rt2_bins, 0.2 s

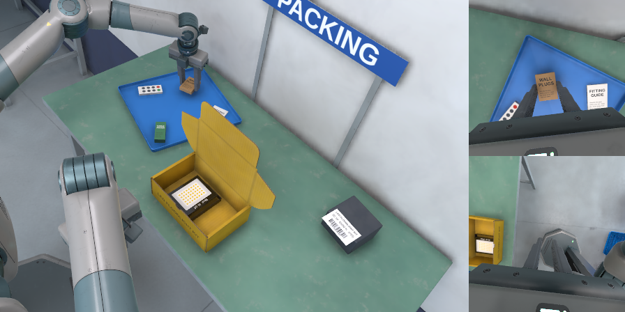R 331 -263 1059, 2 -7 -100, -96 -28 0, 26. L 779 400 843, 11 9 -99, 60 -80 0, 49. Base. Camera 308 -636 1827, 37 52 -77, 89 -45 12

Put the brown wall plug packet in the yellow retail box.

0 128 128 128 128 128 128 203 103 115 142 128 128 124 160 128 128 128
